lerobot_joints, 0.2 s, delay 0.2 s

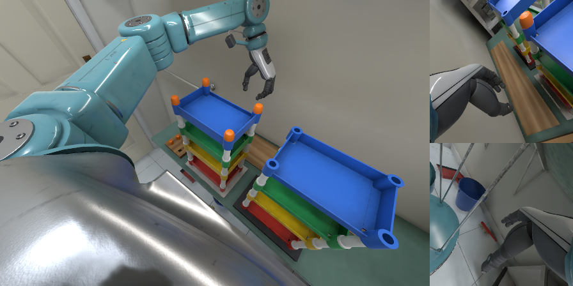R joints -16 29 -53 66 -90 -23 119, 129 -223 600, 4 -4 -100, 92 38 2, 96, tips 15 -12 123, 21 106 124, 4 106 125. L joints 97 37 -86 68 109 -83 -54, 542 223 1154, -2 23 -97, -9 97 23, 40, tips 15 -19 124, 21 -74 126, 4 -74 125. Torso joints 411. Base. Head 38 53. Camera 96 46 1459, 47 37 -80, 62 -79 0
{"right_j1.pos": -16.1, "right_j2.pos": 29.5, "right_j3.pos": -53.2, "right_j4.pos": 65.8, "right_j5.pos": -90.3, "right_j6.pos": -23.0, "right_j7.pos": 119.1, "right_grip.pos": 100, "right_thumb_x.pos": 15.0, "right_thumb_y.pos": -12.0, "right_thumb_z.pos": 123.1, "right_index_x.pos": 21.2, "right_index_y.pos": 105.7, "right_index_z.pos": 124.2, "right_middle_x.pos": 4.0, "right_middle_y.pos": 106.3, "right_middle_z.pos": 125.3, "left_j1.pos": 97.4, "left_j2.pos": 36.8, "left_j3.pos": -85.6, "left_j4.pos": 67.6, "left_j5.pos": 109.4, "left_j6.pos": -83.2, "left_j7.pos": -53.6, "left_grip.pos": 42, "left_thumb_x.pos": 14.7, "left_thumb_y.pos": -19.1, "left_thumb_z.pos": 123.8, "left_index_x.pos": 21.3, "left_index_y.pos": -74.3, "left_index_z.pos": 125.6, "left_middle_x.pos": 4.1, "left_middle_y.pos": -74.4, "left_middle_z.pos": 124.8, "t1.pos": 410.6, "forward.pos": 0.0, "left.pos": 0.0, "turn_left.pos": 0.0, "pan.pos": 38.2, "tilt.pos": 53.2}

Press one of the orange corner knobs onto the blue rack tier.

{"right_j1.pos": -16.1, "right_j2.pos": 29.5, "right_j3.pos": -53.2, "right_j4.pos": 65.8, "right_j5.pos": -90.3, "right_j6.pos": -23.0, "right_j7.pos": 119.1, "right_grip.pos": 100, "right_thumb_x.pos": 15.0, "right_thumb_y.pos": -12.0, "right_thumb_z.pos": 123.1, "right_index_x.pos": 21.2, "right_index_y.pos": 105.6, "right_index_z.pos": 124.3, "right_middle_x.pos": 4.0, "right_middle_y.pos": 106.3, "right_middle_z.pos": 125.3, "left_j1.pos": 94.5, "left_j2.pos": 40.9, "left_j3.pos": -84.3, "left_j4.pos": 65.6, "left_j5.pos": 109.4, "left_j6.pos": -81.9, "left_j7.pos": -56.7, "left_grip.pos": 41, "left_thumb_x.pos": 14.8, "left_thumb_y.pos": -19.2, "left_thumb_z.pos": 123.9, "left_index_x.pos": 21.3, "left_index_y.pos": -74.7, "left_index_z.pos": 125.4, "left_middle_x.pos": 4.1, "left_middle_y.pos": -74.4, "left_middle_z.pos": 124.8, "t1.pos": 410.6, "forward.pos": -0.1, "left.pos": -0.2, "turn_left.pos": 0.0, "pan.pos": 38.2, "tilt.pos": 53.2}
